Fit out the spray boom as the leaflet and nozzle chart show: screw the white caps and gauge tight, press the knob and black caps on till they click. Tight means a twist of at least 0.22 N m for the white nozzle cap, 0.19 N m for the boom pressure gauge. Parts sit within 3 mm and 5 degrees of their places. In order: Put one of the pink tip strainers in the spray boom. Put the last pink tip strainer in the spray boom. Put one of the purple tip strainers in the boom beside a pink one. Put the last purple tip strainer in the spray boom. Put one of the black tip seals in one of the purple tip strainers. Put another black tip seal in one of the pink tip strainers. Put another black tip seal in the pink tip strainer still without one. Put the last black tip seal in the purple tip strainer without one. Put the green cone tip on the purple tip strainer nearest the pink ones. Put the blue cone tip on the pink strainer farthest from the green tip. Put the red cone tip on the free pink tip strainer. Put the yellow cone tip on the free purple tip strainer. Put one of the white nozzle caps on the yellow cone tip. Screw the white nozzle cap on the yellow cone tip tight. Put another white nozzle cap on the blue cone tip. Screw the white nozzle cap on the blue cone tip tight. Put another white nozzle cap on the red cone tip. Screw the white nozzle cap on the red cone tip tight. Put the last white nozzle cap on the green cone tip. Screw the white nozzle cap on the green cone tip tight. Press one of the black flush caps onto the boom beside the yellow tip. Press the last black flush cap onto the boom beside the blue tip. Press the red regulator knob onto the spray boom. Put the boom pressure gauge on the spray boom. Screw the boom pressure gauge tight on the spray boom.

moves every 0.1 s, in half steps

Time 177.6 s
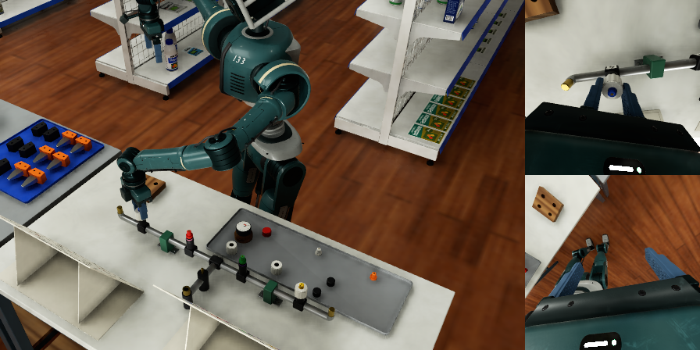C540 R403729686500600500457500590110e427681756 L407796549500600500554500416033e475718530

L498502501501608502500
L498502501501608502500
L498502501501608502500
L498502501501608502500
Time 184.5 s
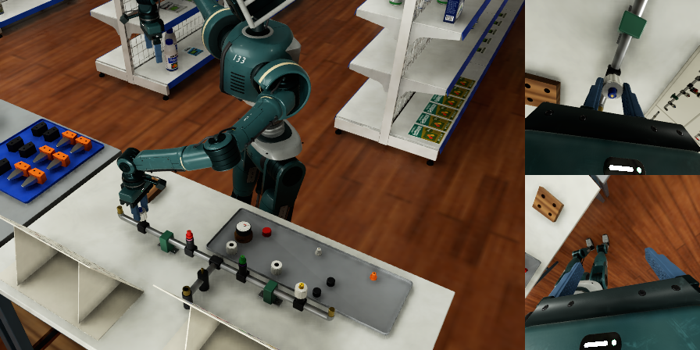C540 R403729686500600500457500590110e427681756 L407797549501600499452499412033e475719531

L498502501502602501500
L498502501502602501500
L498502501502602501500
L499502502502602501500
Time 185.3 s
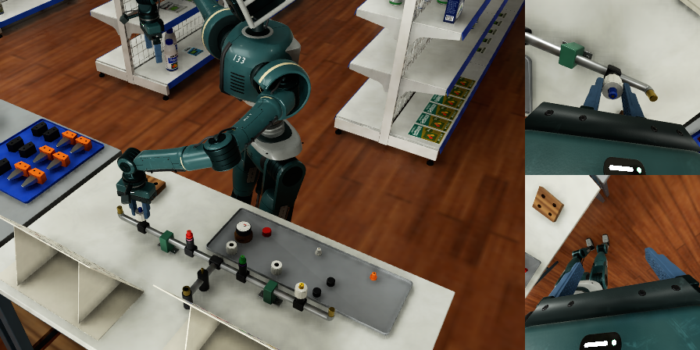C540 R403729686500600500457500590110e427681756 L407797549500600499409500542033e475719531

L501502502502574499500
L501502502502546499500
L501502502502534499500
L501502502502532499500
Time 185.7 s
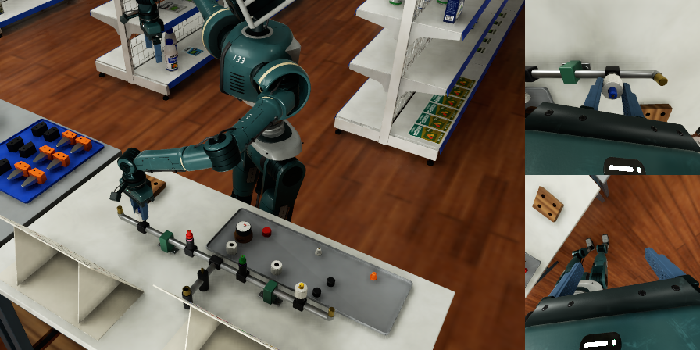C540 R403729686500600500457500590110e427681756 L407797549500600499428501569033e475719531

L501502502502532499500
L501502502502530499500
L501502502502520499500
hold
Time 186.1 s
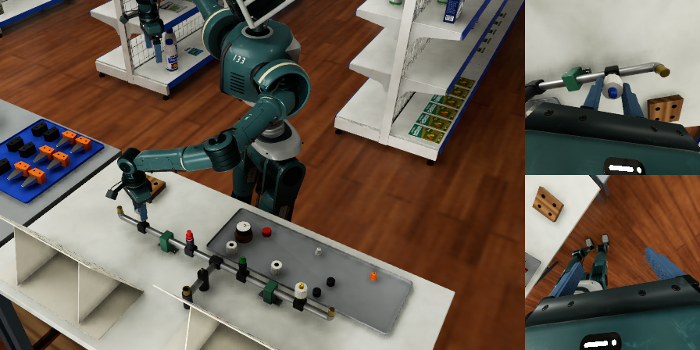C540 R403729686500600500457500590110e427681756 L407797549500600499442501581033e475719531

hold
L501502502502502499514
L501502502502502499509
hold
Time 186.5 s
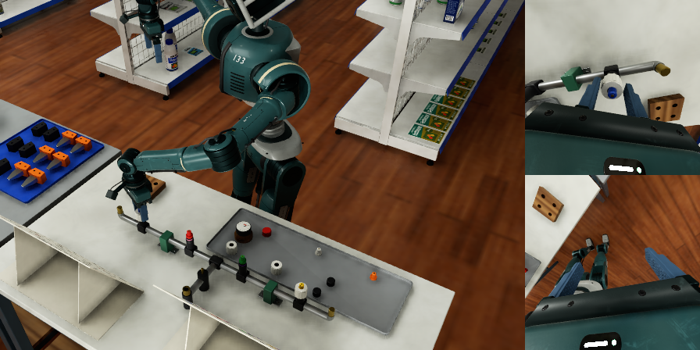C540 R403729686500600500457500590110e427681756 L407797549500600500443500582042e475719531

L499498498
L499496498
L499486498
L499474498
L500454500500498500500
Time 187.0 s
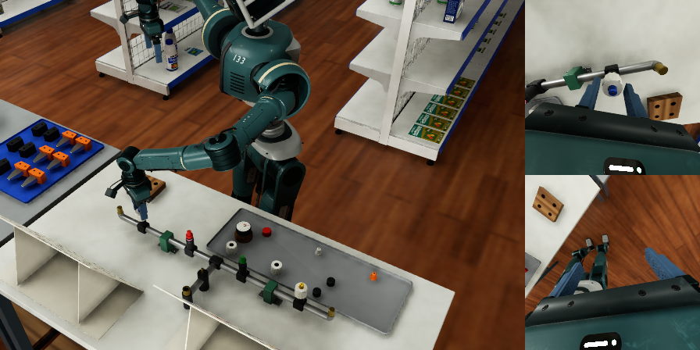C540 R403729686500600500457500590110e427681756 L407795549500600500443500582042e476718530

L504440501500494500504
L523448500500484500500
L544464501500474500500e537474476
L570486498500470500500e558482470
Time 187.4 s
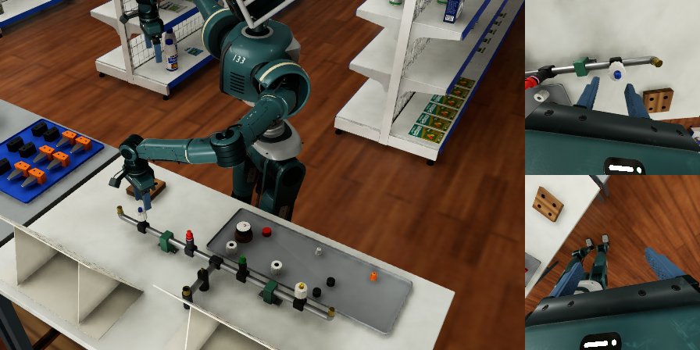C540 R403729686500600500457500590110e427681756 L412784549500600500434500575046e481712527

L590502497500470500500e574488468
L600516494499468498500e582500468
L599522492501468498500e584506474
L600528488502470499500
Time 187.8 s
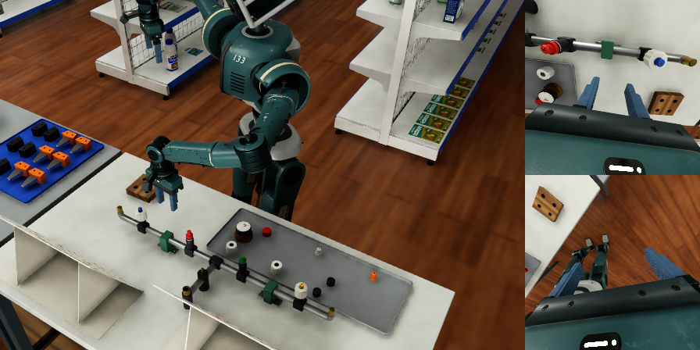C540 R403729686500600500457500590110e427681757 L432787548500600500418500558046e498712520

L597530483500470500500
L596536479499470498500
L593538477499470498500
L592540473502470499500
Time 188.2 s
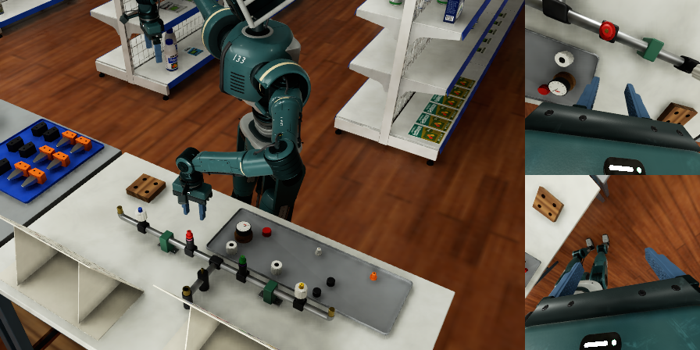C540 R403729686500600500457500590110e427680757 L453794544500600500408500538046e518714518

L589542470502470499500
L587544469499470498500
L582546468499468498500
L567542470500468500500
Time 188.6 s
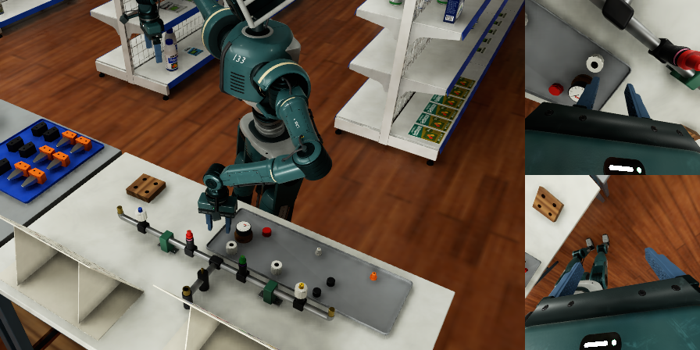C540 R403729686500600500457500590110e427680757 L471803538500600500401500516046e536716520

L548536477500470500500
L527526485500476500500
L514516492500484500500
L506508498500492500500
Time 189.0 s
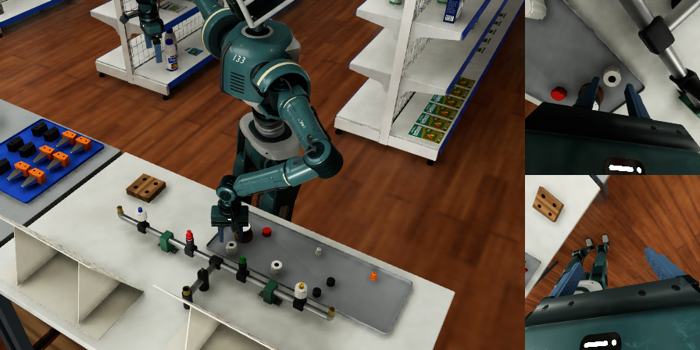C540 R403729686500600500457500590110e427680757 L479809534500600500400500498046e542716521

hold
hold
hold
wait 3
L499508498
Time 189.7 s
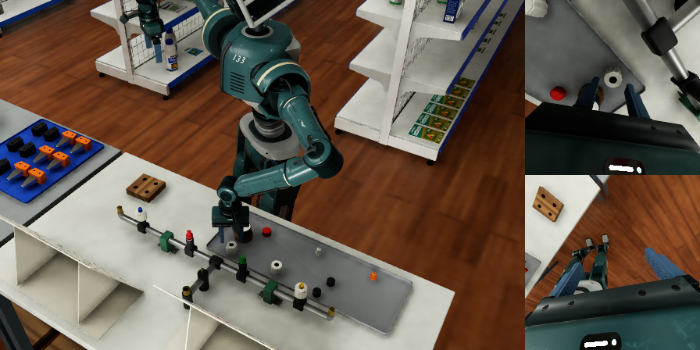C540 R403729686500600500457500590110e427680756 L479810534500600500400500497046e542716521

L499518496
L499530496
L499536498
L500530500
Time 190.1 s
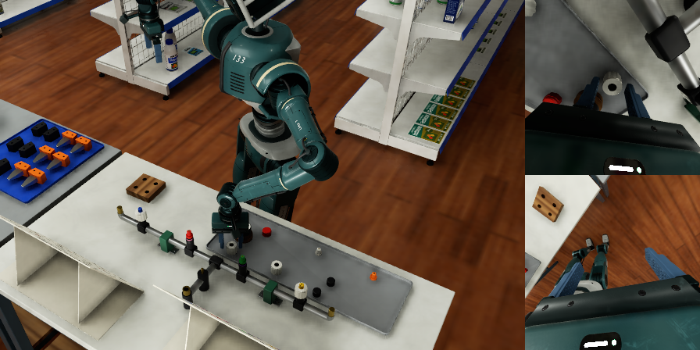C540 R403729686500600500457500590110e427680756 L479816534500600500400500497046e538718521

L500518500
hold
L500502500
hold
L500500500500500500475
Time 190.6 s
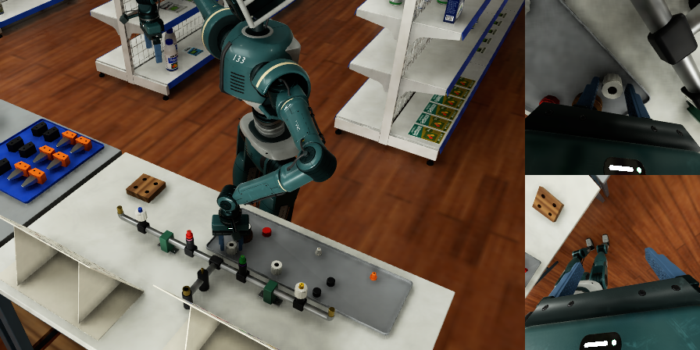C540 R403729686500600500457500590110e427680756 L479818534500600500400500497046e537718520

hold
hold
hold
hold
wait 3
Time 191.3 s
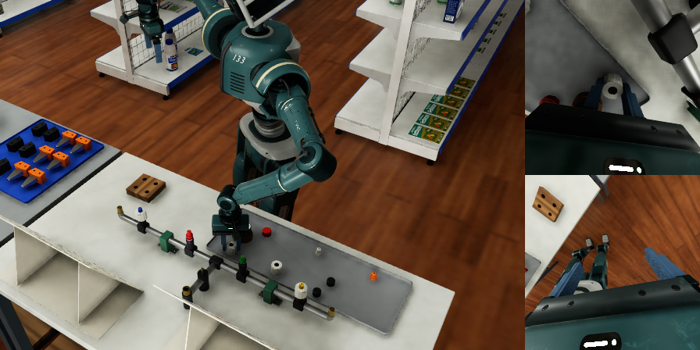C540 R403729686500600500457500590110e427680756 L479818534500600500400500497033e537718520

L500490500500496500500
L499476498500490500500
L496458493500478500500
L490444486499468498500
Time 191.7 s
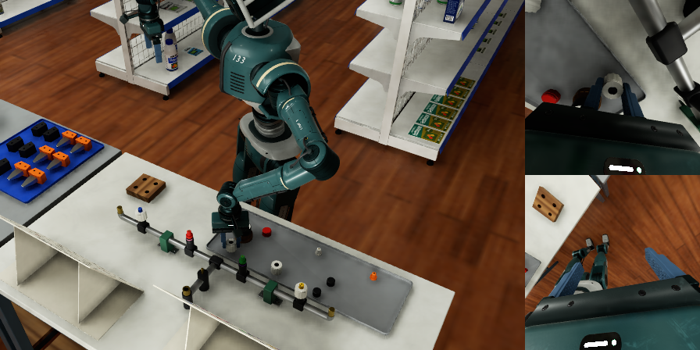C540 R403729686500600500457500590110e427680756 L478813533499600500401500488033e540717521

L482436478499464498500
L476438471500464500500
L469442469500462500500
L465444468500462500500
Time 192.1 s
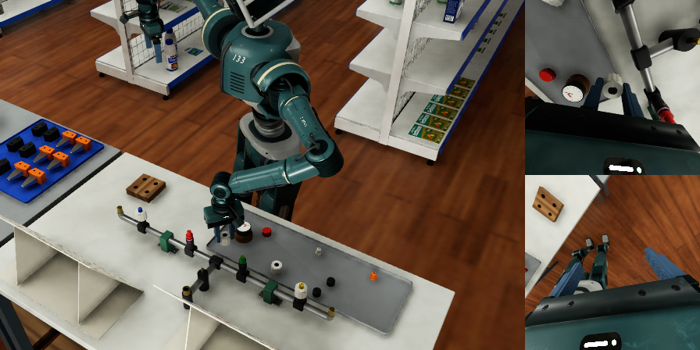C540 R403729686500600500457500590110e427680756 L474800528500600500408500462033e542715521

L457448472499462498500
L452450475499464498500
L446454483498464501500e457490487
L444458490498464501500e453486488
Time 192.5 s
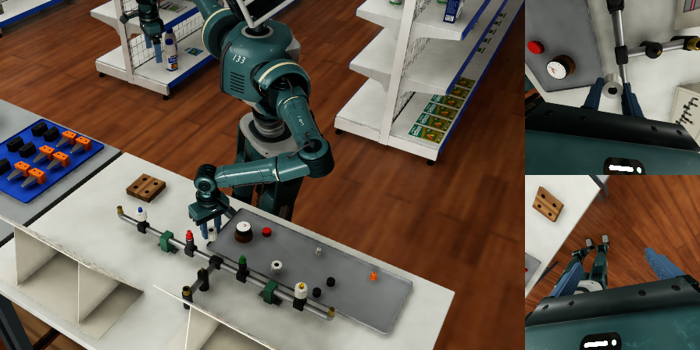C540 R403729686500600500457500590110e427680756 L464789522500600500422500438033e535714520

L445466496500462500500e450488491
L452476500500464500500
L464488503500472500500
L478498504500480500500
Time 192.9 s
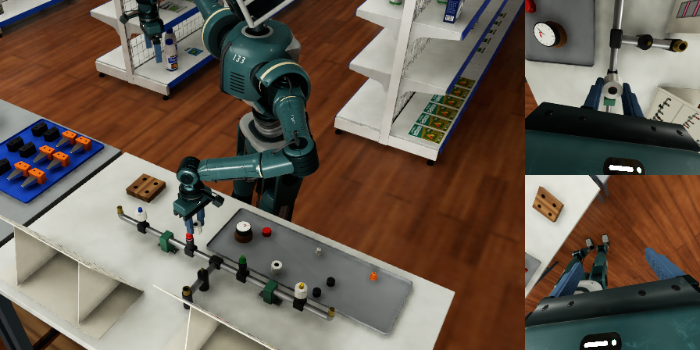C540 R403729686500600500457500590110e427680757 L453783522500600500440500420033e526712518

L490502503500488500500
hold
hold
hold
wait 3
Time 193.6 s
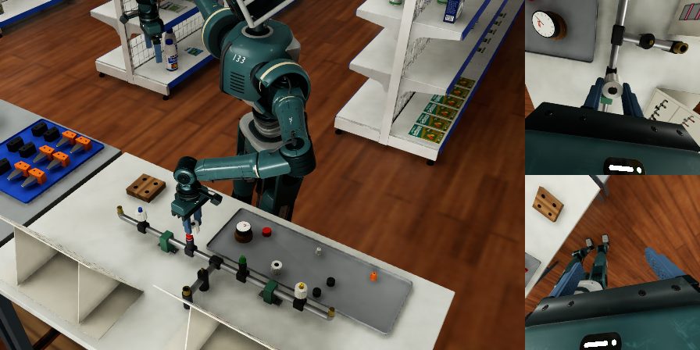C540 R403729686500600500457500590110e427680757 L452783522500600500444500417033e525712518

L491504506
L483510513
L481516513
L484520510
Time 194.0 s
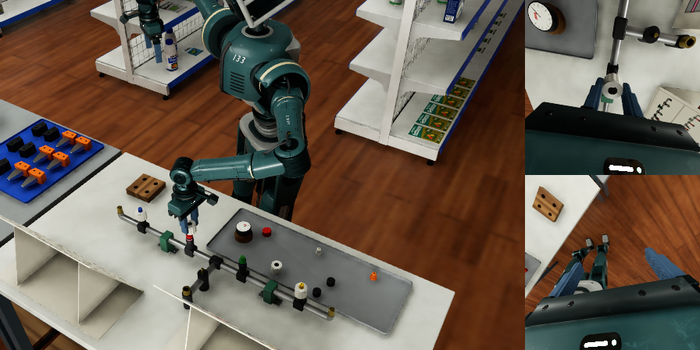C540 R403729686500600500457500590110e427680757 L449786525501600500444500417033e521712518

L491524506
L497528503
L500530500
L500528500
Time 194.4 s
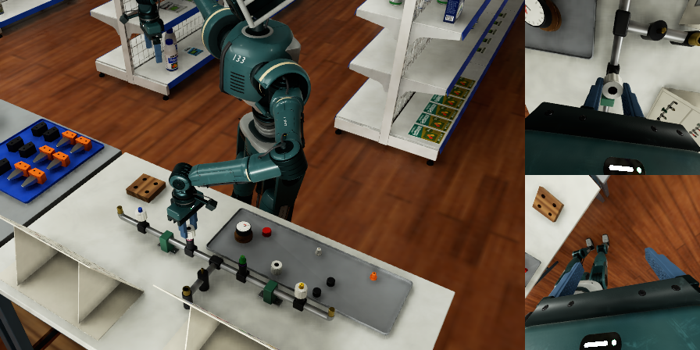C540 R403729686500600500457500590110e427680757 L448792525501600500444500417033e519714518

L500526500
L500522500
L502514499
hold
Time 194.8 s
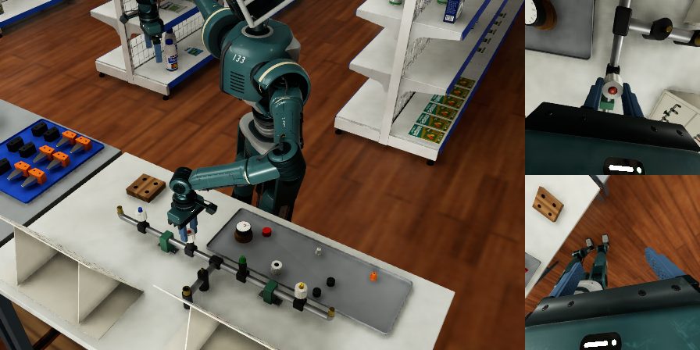C540 R403729686500600500457500590110e427680757 L448795525500600500444500417033e518715518

hold
L502506501500546500500
L502506501500592500500e500498500
L502506499500610500500
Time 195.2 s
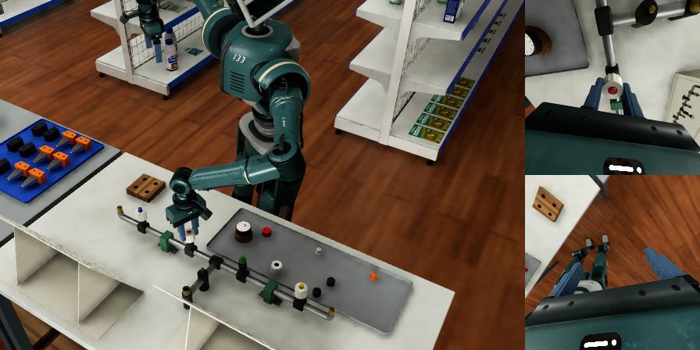C540 R403729686500600500457500590110e427680757 L448795525500600500415500447033e518715518

L502506499500614500500
L502506499500614500500e502498499
L502506499500614500500
L502506499500614500500
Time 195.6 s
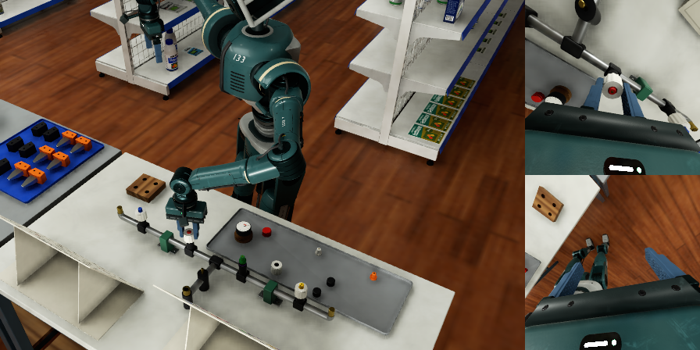C540 R403729686500600500457500590110e427680757 L448795525500600499404500527033e518715518

L502504499502612499500
L502504499502614499500e496494499
L502504499501614502500
L500504500501614502500
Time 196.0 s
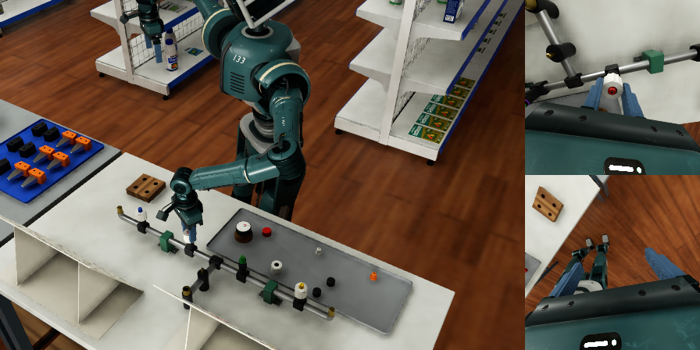C540 R403729686500600500457500590110e427681756 L448795525500600499455501589033e518714518

L500504500502606499500
L500504500502568499500
L500504500502526499514
L501504502500504500509
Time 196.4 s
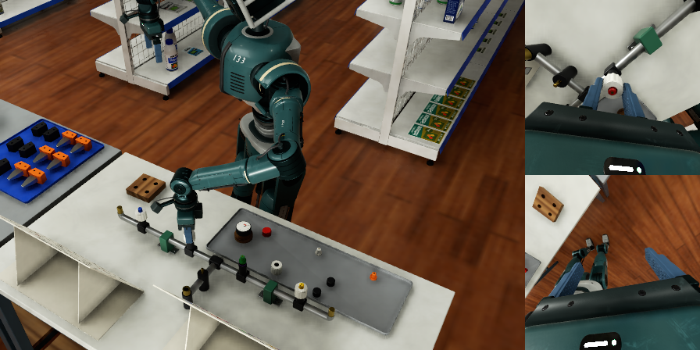C540 R403729686500600500457500590110e427681756 L448796525500600500493500600040e518714518

hold
hold
L500498500
hold
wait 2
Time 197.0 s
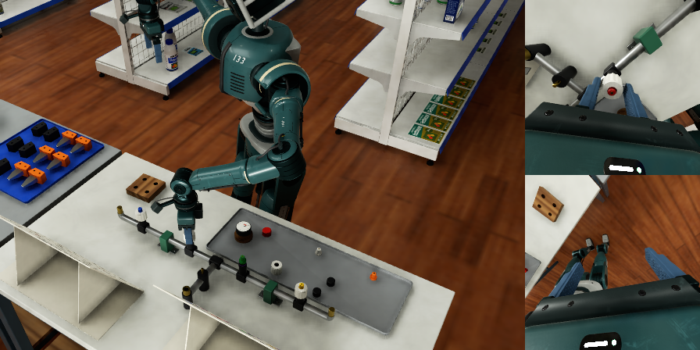C540 R403729686500600500457500590110e427681756 L448796525500600499493501600042e518714518

L500500500500456500500
L500500500500410500500e500500500
L500500500500390500500
L500500500500388500500
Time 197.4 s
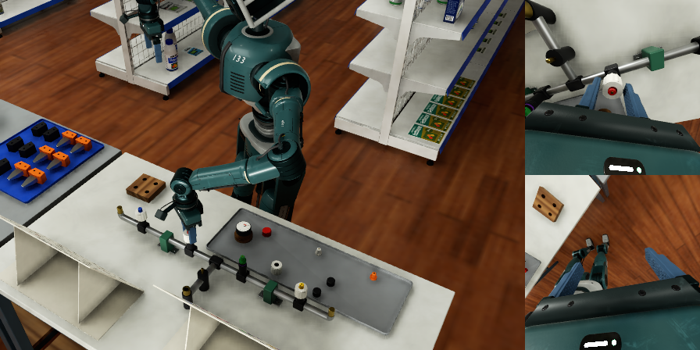C540 R403729686500600500457500590110e427680756 L448795525500600499443500583042e518714518

L500502500500390500500e502500499
L500500500500388500500
L500500500500390500500
L500500500500390500500e502498499
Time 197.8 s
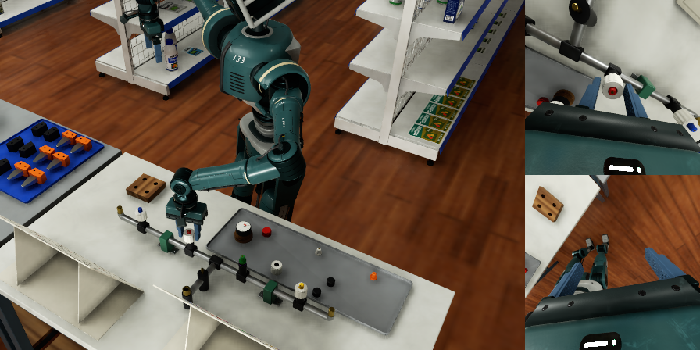C540 R403729686500600500457500590110e427681756 L448796525500600500401500515042e518715518

L500500500500388500500
L500500500500388500500
L500500500500388500500
L500500500500390500500e502498499
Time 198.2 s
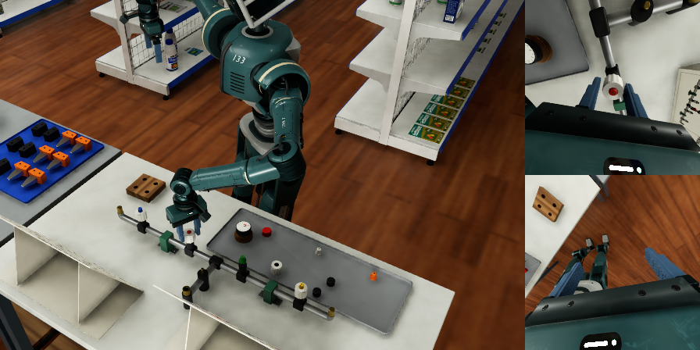C540 R403729686500600500457500590110e427680756 L448796525500600500422500438042e518715518

L502500499500390500500
L500500500500390500500
L500500500500390500500
L500500500500388500500
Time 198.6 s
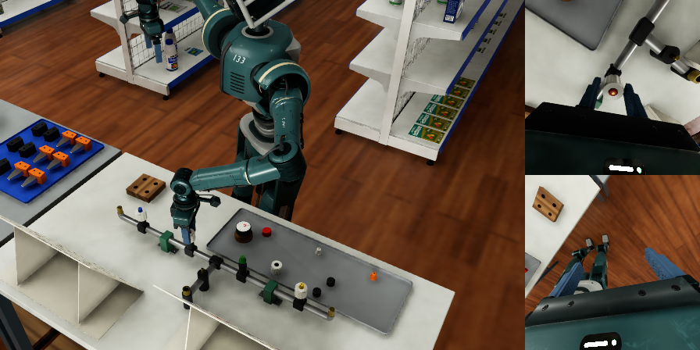C540 R403729686500600500457500590110e427681756 L448796525500600500492500400042e518716518

L500500500500388500500e500498500
L500500500500388500500
L500500500500390500500
L500502500499390498500
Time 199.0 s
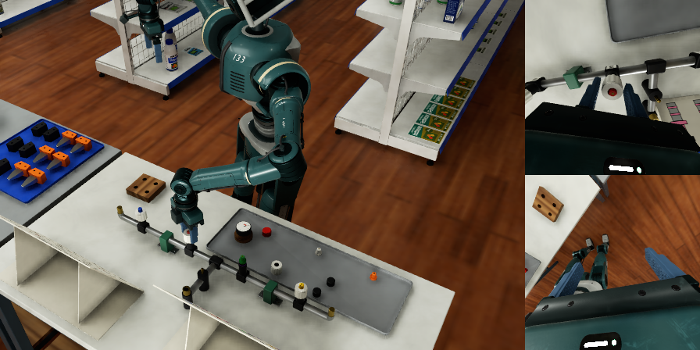C540 R403729686500600500457500590110e427680757 L448796525500600500568500426042e518716518

L500500500499390498500e496496499
L500500500500388500500
L498498501500388500500
L500500500500390500500
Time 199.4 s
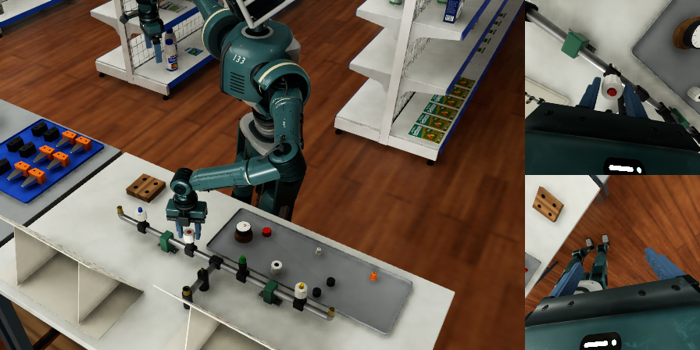C540 R403729686500600500457500590110e427681756 L448796525500600500600500500042e518716518

L500500500500390500500
L500500500500388500500
L500500500500390500500e500500500
L500500500500398500500
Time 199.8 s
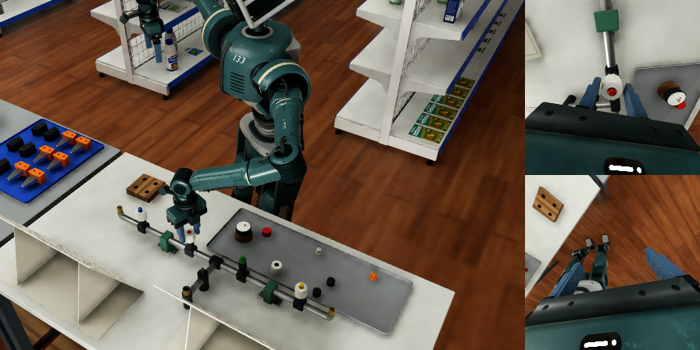C540 R403729686500600500457500590110e427680756 L448796525500600500568500573042e519717518

L500500500500434500500
hold
hold
L500500500500500500479
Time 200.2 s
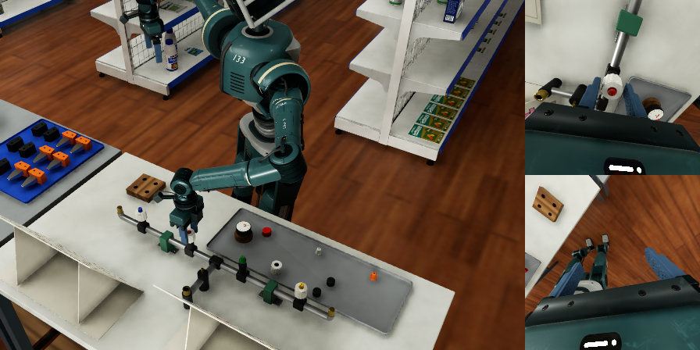C540 R403729686500600500457500590110e427680756 L448796525500600500544500590042e519717518

hold
hold
L501500502
L501500502502508499500
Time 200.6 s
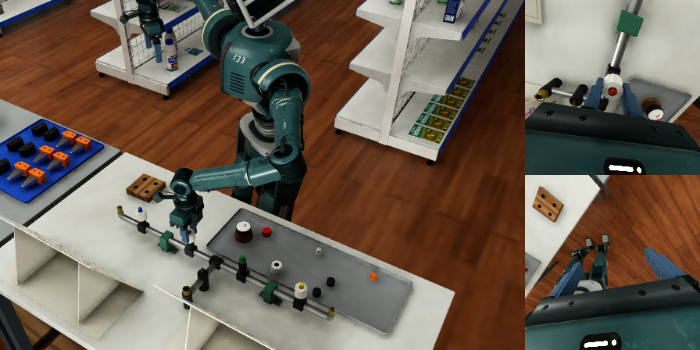C540 R403729686500600500457500590110e427681756 L448796525500600499544501590033e519717518

L501500502502546499500
L501500502500588500500e496492499
L501500502500608500500
L501500502500612500500
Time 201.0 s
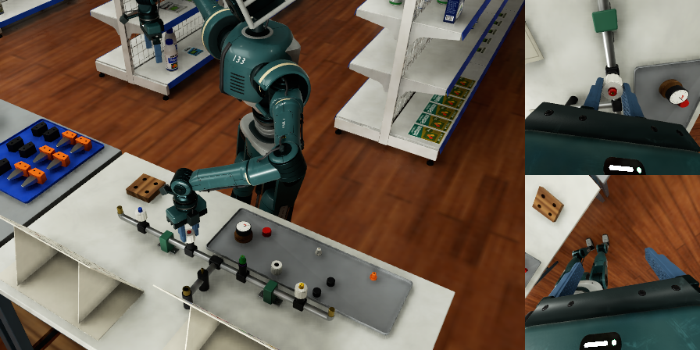C540 R403729686500600500457500590110e427681756 L448796525500600500584500555033e518716518

L501500502500612500500
L501500502500612500500
L501500502500612500500
L501500502500612500500e500496500
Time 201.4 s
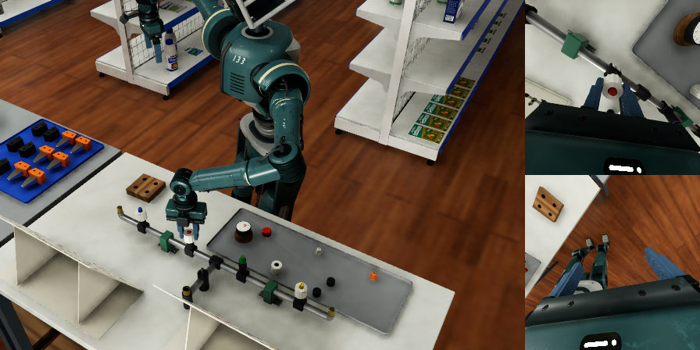C540 R403729686500600500457500590110e427681756 L448796525500600500597500476033e518716518

L502500501500612500500
L502500501500612500500
L502500501500612500500
L502500501500612500500e496494499
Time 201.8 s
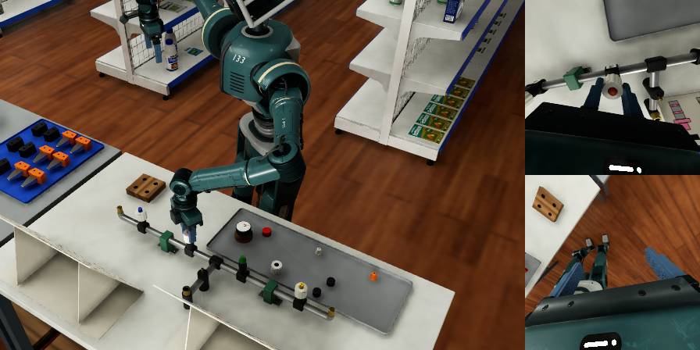C540 R403729686500600500457500590110e427680757 L448796525500600499548499412033e518716518

L502500501500612500500
L502500501502614499500
L502500501502612499500
L502500501500612500500
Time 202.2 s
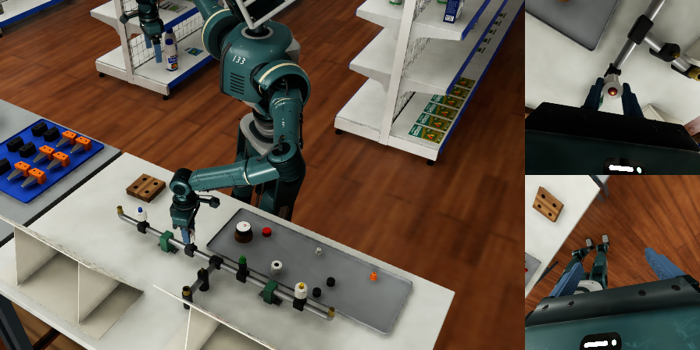C540 R403729686500600500457500590110e427681756 L448796525500600500469500405033e518715518

L502500501500612500500e500496500
L502500501502612499500
L502500499502612499500
L502500499500612500500
